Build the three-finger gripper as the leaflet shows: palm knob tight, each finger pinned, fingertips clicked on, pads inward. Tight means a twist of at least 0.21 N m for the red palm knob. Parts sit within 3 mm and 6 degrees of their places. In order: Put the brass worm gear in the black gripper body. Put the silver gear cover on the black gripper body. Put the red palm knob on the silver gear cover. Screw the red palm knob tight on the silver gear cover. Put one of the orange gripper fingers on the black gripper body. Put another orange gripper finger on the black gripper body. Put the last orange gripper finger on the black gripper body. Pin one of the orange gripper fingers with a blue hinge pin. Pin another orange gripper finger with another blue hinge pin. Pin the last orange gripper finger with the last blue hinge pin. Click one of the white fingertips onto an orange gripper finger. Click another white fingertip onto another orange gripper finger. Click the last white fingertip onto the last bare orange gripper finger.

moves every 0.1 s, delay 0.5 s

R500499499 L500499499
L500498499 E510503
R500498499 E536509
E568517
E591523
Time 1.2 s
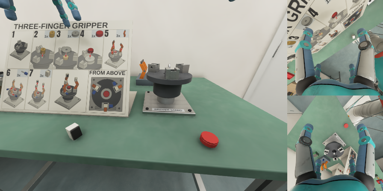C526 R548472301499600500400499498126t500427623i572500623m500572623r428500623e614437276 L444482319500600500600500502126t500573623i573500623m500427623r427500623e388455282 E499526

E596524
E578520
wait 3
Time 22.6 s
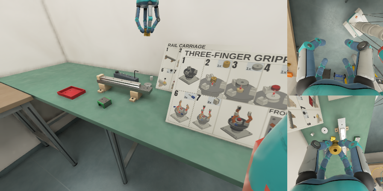C533 R503496376500600500402500478023t500481623i519500623m500518623r483500622e565449340 L388479243500600500578500562066t500540623i539500623m500461623r461500623e377444174 E462533

Ri475499485m502477487r522499488 B503462431
Ri475499485m502477487r522499488 B503460434
Ri475499485m502477487r522499488 B503457436
R500498500i475499485m502477487r522499488 B502454438
Ri475499485m502477487r522498488 L501499500 B501451439
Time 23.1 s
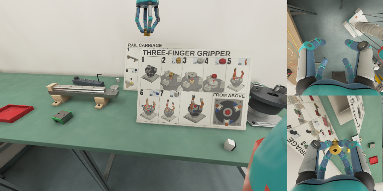C533 R503496376500600500402500478023t500481623i519500623m500518623r483500622e566449340 L388479243500600500578500562066t500540623i539500623m500461623r461500623e377444174 E462533

Ri475498485m502477487r522498488 B501448441
Ri475498485m502477487r522498488 B501445444
Ri475498485m502477487r522498488 B501442446
Ri475498485m502477487r522498488 B501440449
Ri475498485m502477487r522498488 B500437453
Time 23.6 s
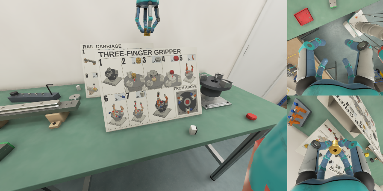C533 R503496376500600500402500478023t500481623i519500623m500518623r483500622e566449340 L388479243500600500578500562066t500540623i539500623m500461623r461500623e377444174 E462533

Ri475498485m502477487r522498488 B499435457
Ri475498485m502477487r522498488 B499432461
Ri475498485m502477487r522498488 B499430465
Ri475498485m502477487r522498488 B499428469
Ri475498485m502477487r522498488 B499426474
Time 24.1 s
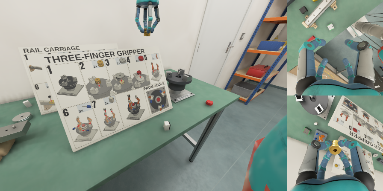C533 R503496376500600500402500478023t500481623i519500623m500518623r483500622e565449339 L388479243500600500578500562066t500540623i539500623m500461623r461500623e377444174 E462533

Ri475498485m502477487r522498488 B500424479
Ri475498485m502477487r522498488 B500423471
Ri475498485m502477487r522498488 L502498496 B500424449
R505498500500500500500i475498485m502477487r522498488 B503424445
Ri475498485m502477487r522498488 B507422466
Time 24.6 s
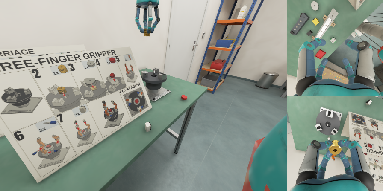C533 R503496376500600500402500478023t500481623i519500623m500518623r483500622e568449338 L388479243500600500578500562066t500540623i539500623m500461623r461500623e376444177 E462533

R498501504i475498485m502477487r522498488 B509423499
R493495495i475498485m502477487r522498488 B508423513
Ri475498485m502477487r522498488 L500497491
R504498498i475498485m502477487r522498488
Ri475498485m502477487r522498488
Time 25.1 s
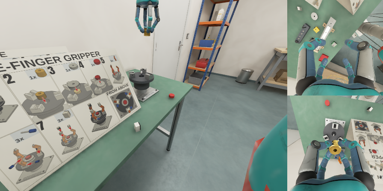C533 R503495376500600500402500478023t500481623i519500623m500518623r483500622e565449341 L388479243500600500578500562066t500540623i539500623m500460623r461500623e377444175 E462533

Ri475498485m503477487r522498488 L498501501
R502498500i475498485m503477487r522498488
Ri475498485m503477487r522498488
Ri475498485m503477487r522498488
R495497498i475498485m503477487r522498488
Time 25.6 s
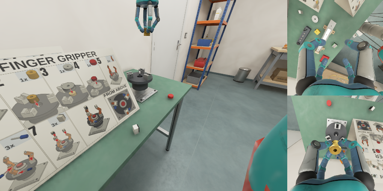C533 R502496376499600500403499478023t500481623i519500623m500518623r483500622e564449340 L388479243500600500578500562066t500540623i539500623m500460623r461500623e376444174 E462533

Ri475498485m503477487r522498488
R501496496i475498485m503477487r522498488
R503502500500498501500i475498485m503477487r522498488 L504497500 B501500498
R499514503500488500500i475498485m503477488r522498488
R493523503500479499500i475498485m503477488r522498488 L498500499500500500500
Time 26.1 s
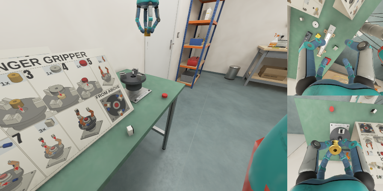C533 R503496376500600499402500478023t500481623i519500623m500518623r483500622e565449339 L388479243500600499578500562066t500540623i539500623m500460623r461500623e377444173 E462533

R488525498500473500500i475498485m503477487r521497488 L498498492500498500500
R492528502500473500500i475498485m503477487r521497488 L500499494
R496529503500473500500i475498485m503477487r521497488
R499528502500473500500i475498485m503477487r521497488 L501498500
R500527502500474500500t501518491i475498485m503477487r521497488 L501498500
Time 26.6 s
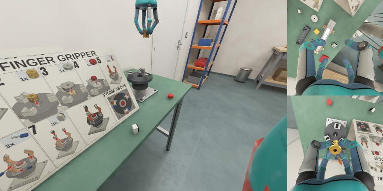C533 R502499376500600500404500471023t500481623i519500623m500518623r483500622e565450339 L388479243500600500579500562066t500540623i540500623m500460623r460500623e377444173 E462533

R500528502500474500500i475498485m503477487r521497488 L501498501
R499529503500474500500i475498485m503477487r521497488 L501499502500501500500
R499528503500474500500i475498485m503477487r521497488 L501499502
R498526503501475499500i475498485m503477487r521497488
R498522502501479499500i475498485m503477487r521497488
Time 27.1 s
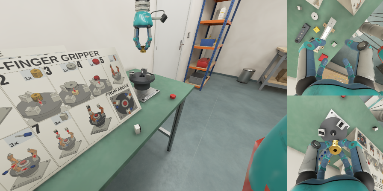C533 R498514377500600500430500428024t500481623i519500623m500518623r483500622e561458341 L388479242500600499578500563066t500540623i540500623m500460623r460500623e377444172 E462533

R499512500500488500500i475498485m503477487r521497488
Ri475498485m503477487r521497488
Ri475498485m503477487r521497488
Ri475498485m503477487r521497488
Ri475498485m503477487r521497488
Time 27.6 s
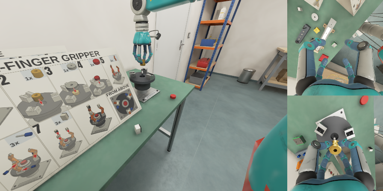C533 R497530380501600500471500404023t500481623i519500623m500518623r483500622e558467342 L388479243501600499578500562066t500540623i540500623m500460623r460500623e377444174 E462533

Ri475498485m503477487r521497488
R501500499500499501500i475498485m503477487r521497488
R501504497i475497485m503477487r521497488
R501506497500500501500i475497485m503477487r521497488
R501506499i475497485m503477487r521497488
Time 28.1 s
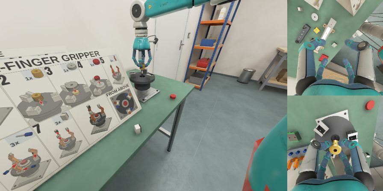C533 R497534380501600500482500402023t500481623i519500623m500518623r483500622e557469342 L388479243500600499578500562066t500540623i540500623m500460623r460500623e377444174 E462533

R501506499i475497485m503477487r521497488
R501508498i475497485m503477487r521497488
R500511498i475497485m503477487r521497488
R500512498i475497485m503477487r521497488
R501512498i475497485m503477487r521497489
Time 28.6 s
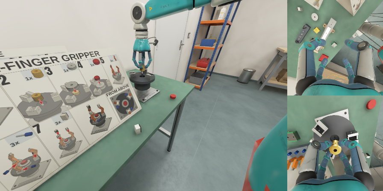C533 R497536379500600500482500402023t500481623i519500623m500518623r483500622e558470342 L388479243500600499578500562066t500540623i540500623m500460623r460500623e377444174 E462533

R501513498i475497485m503477487r521497489
R501510498i475497485m503477487r521497488
Ri475497485m503477487r522497488
Ri475497485m503477487r522497488
Ri475497485m503477487r522497488
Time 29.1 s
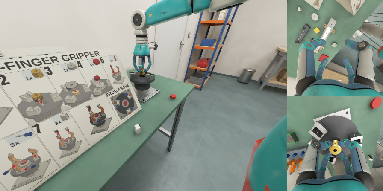C533 R496542380499600501482500402023t500481623i519500623m500518623r483500622e557473342 L388479243500600499578500562066t500540623i540500623m500460623r460500623e377444174 E462533

Rt501517491i476498486m502478488r521498489
Rt500508496i488499494m502489495r510499495
Rt500499500i500500501m500500501r500500501
Rt500498500i502500500m500502500r498500500
Rt500498500i503500500m500503500r497500500
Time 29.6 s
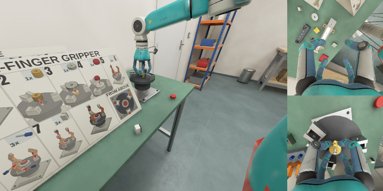C533 R497546380499600501482500402023t500481623i519500623m500518623r482500623e557475341 L388479243501600499578500562066t500540623i540500623m500460623r460500623e377444174 E462533

Rt500498500
hold
R500498499
Rm500501500r499500500
R500494499m500501500
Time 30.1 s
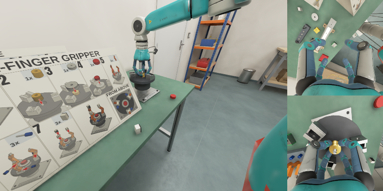C533 R497546380499600500482500402027t500479623i520500624m500520624r481500624e557475341 L388479243500600499578500562066t500540623i540500623m500460623r460500623e377444174 E462533

R501488499i501500500
R501483500m500501500r499500500
R501480500
R501478499
R501476499
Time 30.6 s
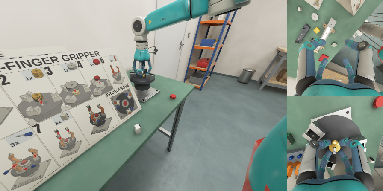C533 R497546379499600500482500402031t500477623i522500623m500522623r479500623e557475341 L388479243500600499578500562066t500540623i540500623m500460623r460500623e377444174 E462533

R500481499
hold
R501497500
R501498500
hold
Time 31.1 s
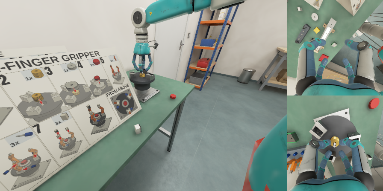C533 R497539379499600500482500402032t500477623i523500623m500523623r477500623e558471342 L388479243500600499578500562066t500540623i540500623m500460623r460500623e377444174 E462533

E508500
E528500
E557500
E589500
E618500
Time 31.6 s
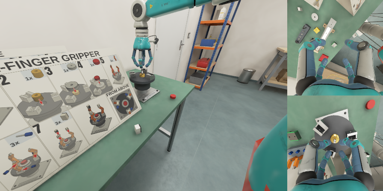C533 R497534379499600500482500402032t500477623i523500623m500523623r477500623e559469342 L388479243500600499578500562066t500540623i540500623m500460623r460500623e377444174 E462533

E640500
E653500
E657500
E651500
E636500
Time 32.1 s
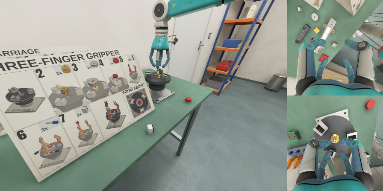C533 R527534377499600500463500407032t500477623i523500623m500523623r477500623e580469328 L393479265500600499589500546066t500540623i540500623m500460623r460500623e369444199 E474533

E611500
E580500
E546500
hold
hold
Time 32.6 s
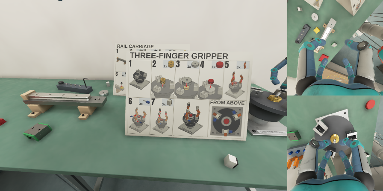C533 R626534314500600501408500461032t500477623i523500623m500523623r477500623e628469241 L452479331500600499595500469066t500540623i540500623m500460623r460500623e388444302 E519533

hold
hold
hold
hold
R490488493 L503514507500493500500
